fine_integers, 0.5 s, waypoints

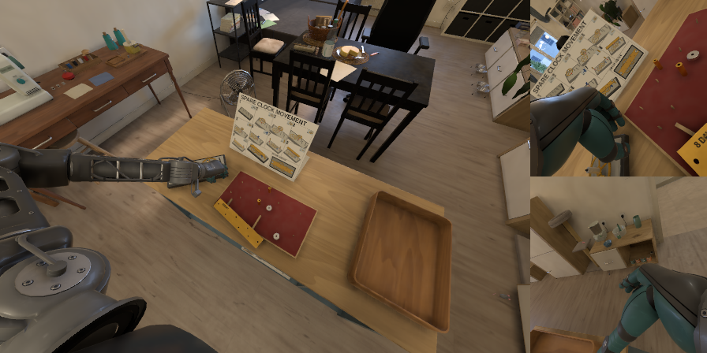R 254 -553 293, 78 25 -57, 9 -95 -29, 96, tips 15 -12 123, 21 106 124, 4 106 125, -13 107 122. L 416 441 119, 8 20 -98, -97 26 -3, 28, tips 15 -26 124, 23 -68 125, 6 -68 125, -10 -40 66. Base. Head 36 59. Camera 215 40 788, 42 31 -85, 59 -81 0
25445,-55304,29255,-25458,632,-12542,9600,1493,-1202,12307,2112,10564,12424,394,10633,12533,-1255,10668,12163,41630,44105,11926,-17980,23406,1636,2759,1502,-2557,12408,2338,-6808,12496,592,-6823,12492,-972,-4039,6582,0,0,0,6289,10241

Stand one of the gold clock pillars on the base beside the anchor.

25446,-55313,29260,-25457,630,-12540,9600,1492,-1200,12307,2112,10562,12425,393,10631,12533,-1256,10666,12164,44817,29541,11691,-9901,26949,1190,2727,1517,-2545,12407,2336,-6815,12494,590,-6831,12489,-976,-4073,6540,-3,1,0,6276,10241
